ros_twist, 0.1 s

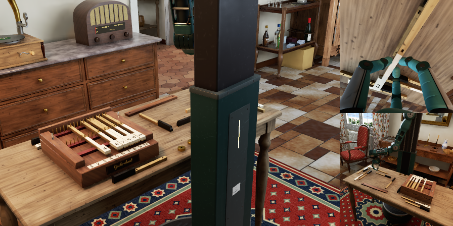R 162 -313 67, -1 -1 -100, 98 -18 -1, 17, tips 0 -19 153, 13 7 153, -14 8 152. Base. Camera -769 934 680, 64 -66 -40, -73 -68 -3

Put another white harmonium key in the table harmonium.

twist: {linear: {x: 0.233, y: 0.097, z: -0.014}, angular: {x: 0.05, y: -0.03, z: -0.65}}
gripper: {position: 0.002}
thumb: {thumb_x: 0.000, thumb_y: 0.000, thumb_z: 0.000}
index: {index_x: 0.000, index_y: 0.000, index_z: 0.000}
middle: {middle_x: -0.010, middle_y: 0.000, middle_z: 0.010}
cmd_vel: {linear: {x: 0.000, y: 0.000}, angular: {z: 0.00}}
